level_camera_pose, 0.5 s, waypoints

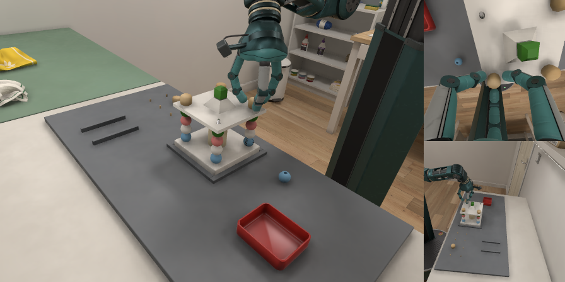R 105 273 575, 0 100 0, -5 0 100, 34, tips 0 -25 152, 22 12 152, -22 13 152. Base. Camera 429, 3 56 83, 100 -5 0
R526568394500600500495500600034t500500500i500500500m500500500 B500500500

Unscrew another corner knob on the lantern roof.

R526568393500600499556501583008t500510498i488493496m513493496
